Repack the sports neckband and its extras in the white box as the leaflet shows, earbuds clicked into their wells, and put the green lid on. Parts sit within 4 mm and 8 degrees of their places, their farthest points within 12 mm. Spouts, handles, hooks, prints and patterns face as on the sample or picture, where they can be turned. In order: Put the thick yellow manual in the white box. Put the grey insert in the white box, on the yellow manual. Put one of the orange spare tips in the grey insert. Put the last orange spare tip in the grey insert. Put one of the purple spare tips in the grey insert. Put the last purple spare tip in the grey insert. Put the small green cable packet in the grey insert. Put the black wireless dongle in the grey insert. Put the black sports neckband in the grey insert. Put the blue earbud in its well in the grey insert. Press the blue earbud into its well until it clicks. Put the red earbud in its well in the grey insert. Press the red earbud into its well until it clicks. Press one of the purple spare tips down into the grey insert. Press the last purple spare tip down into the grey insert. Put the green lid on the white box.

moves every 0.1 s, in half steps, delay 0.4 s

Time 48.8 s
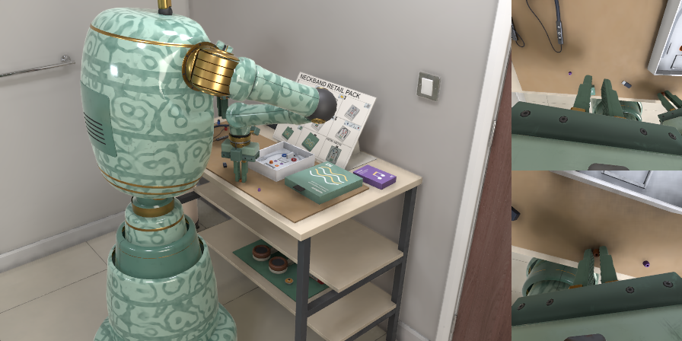C527 R488708639499600499594500465011e543630599 L472677696500600500549500413017e412642732

R510470505502506499500
R530452519500516500500
R553440536500526500500
R579454555500538500500
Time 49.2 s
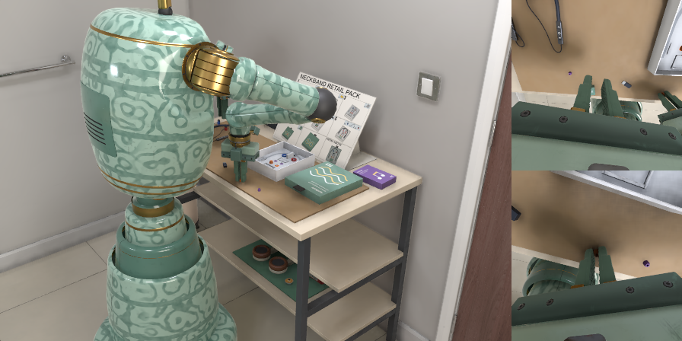C527 R488707639499600499594500465009e543630599 L472677696500600500549500413017e412642732

R593476565500546500500
R592496563500544500500
R579510555500538500500
R553522536499526498500
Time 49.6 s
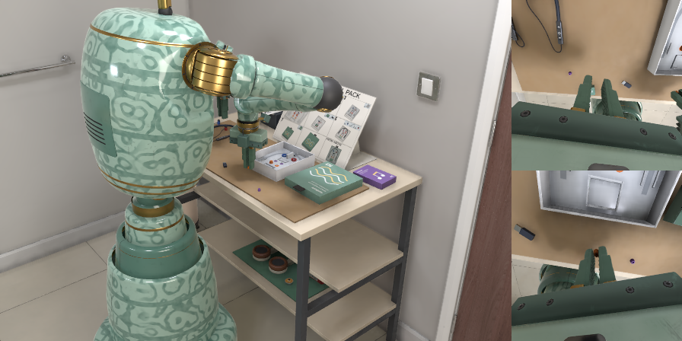C527 R497697644500600500588500452009e547622599 L472677696500600500549500413017e412642732

R528526520501514497500
R511518507
hold
hold
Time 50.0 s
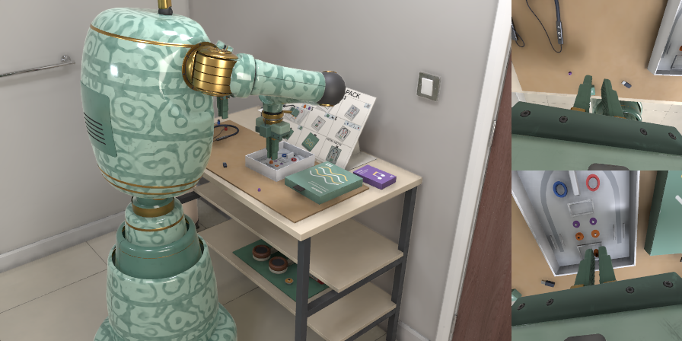C527 R516698658499600499568500426009e548619599 L472677696500600500549500413017e412642732

hold
hold
hold
hold
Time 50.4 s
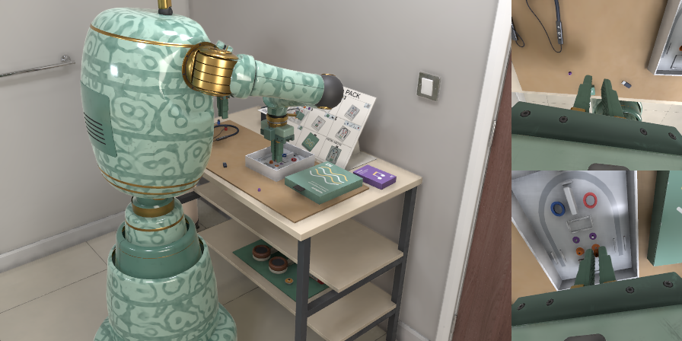C527 R518700659500600500566500425009e547621599 L472677696500600500549500413017e412642733

R499500498
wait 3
R498502501
R499506503
R499508503
R500510500
R500510500
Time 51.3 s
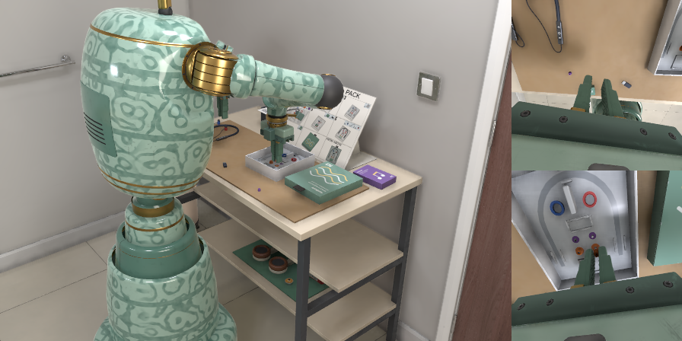C527 R517701659500600500566500425009e547621599 L472677696500600500549500413017e412642732

R500510500
R500510500
R499510498
R499510498500500500496
